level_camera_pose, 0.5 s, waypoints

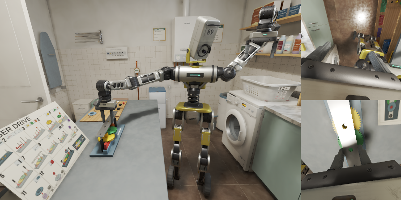R -263 379 780, 0 100 0, -100 0 3, 39. L 597 42 837, 0 100 0, -95 0 30, 110. Base. Camera 507, -1 32 95, 100 3 0
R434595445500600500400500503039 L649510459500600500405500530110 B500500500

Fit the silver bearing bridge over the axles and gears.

R434598445500600500400500503000
